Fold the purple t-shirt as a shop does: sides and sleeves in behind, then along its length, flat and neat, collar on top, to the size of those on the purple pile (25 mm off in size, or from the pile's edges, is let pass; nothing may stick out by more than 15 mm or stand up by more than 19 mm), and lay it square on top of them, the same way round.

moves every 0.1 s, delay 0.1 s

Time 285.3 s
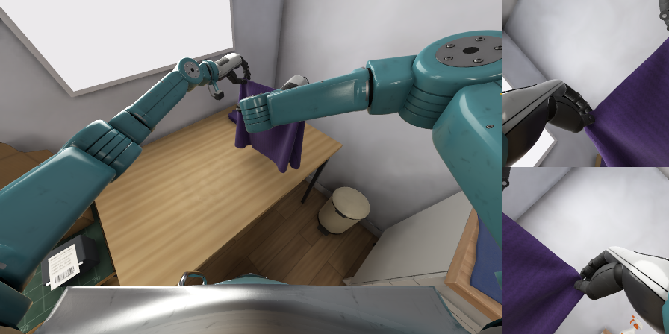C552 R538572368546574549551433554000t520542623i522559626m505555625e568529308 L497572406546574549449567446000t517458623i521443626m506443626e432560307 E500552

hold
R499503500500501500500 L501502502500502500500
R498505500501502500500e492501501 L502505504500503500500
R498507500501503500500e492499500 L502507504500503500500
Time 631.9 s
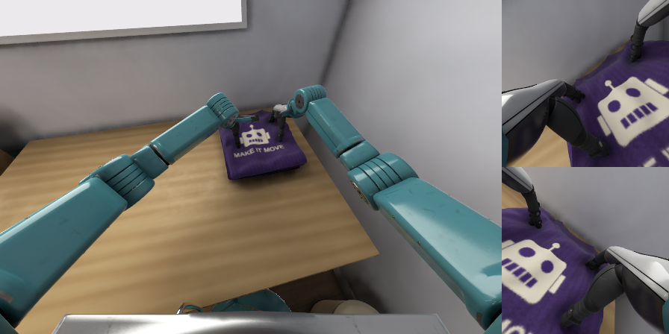C552 R527613388486599500477497597096t515487623i521604625m504607625e566573297 L487613378513599506522503403096t515508623i521393624m504394625e435574298 E500552

R500503500499500500500
Rt500502500
Rm499498500
Rt500503500
Rt500504500
Rt500504501 Lm500501500
Rm500498501
Rt500504501
Rt500503501
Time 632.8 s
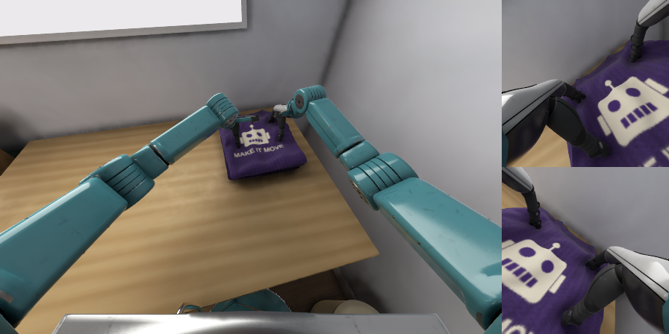C552 R527613388486599500477497597096t515490623i521604625m504607625e566573297 L487613378513599506522504403096t516509623i521395624m504394625e435574298 E500552

hold
hold
Rt500502500
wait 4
Rm500497501 Li499499500
hold
Rm500497500
Lm500501501
Li501501500
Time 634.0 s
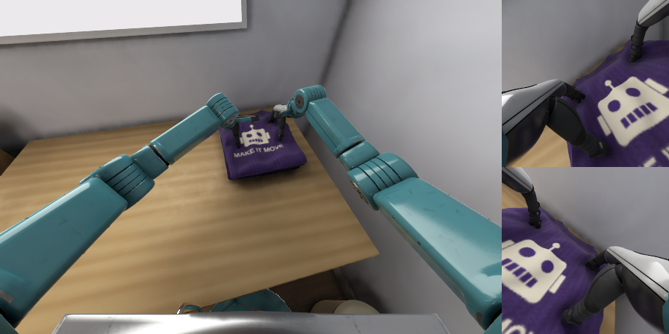C552 R527613388486599500477497597096t516491623i521604625m504606625e566573297 L487613378513599506522503403096t516509623i521394624m504394625e435574298 E500552

hold
hold
hold
Rm500498501 Lm499502500
hold
hold
hold
hold
hold
Lm500501501
hold
hold
hold
hold
hold
Rm500497501
hold
Lm500502500
Lt500498500
hold
hold
Rm500497500 Lt500499500
Lm500501500
hold
Rm500498500
hold
hold
Rm500498501
hold
hold
hold
hold
Lm500502501
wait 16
Rm499497501
R500503501 L500503501
L500503502
R500503502
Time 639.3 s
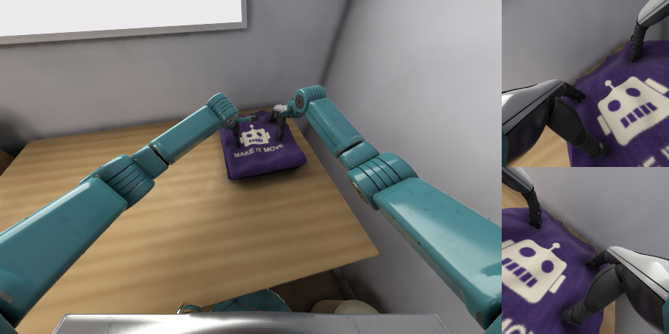C552 R527613388486599500477497597096t516491623i521604625m504606625e566573298 L486613379513599507522504403096t516508622i522395624m504394625e435574298 E500552

R500503503 L500503503
R499503504 L499503504
R499503504m500499500 L499503504
R500503503m500501500 L499503504m500499500
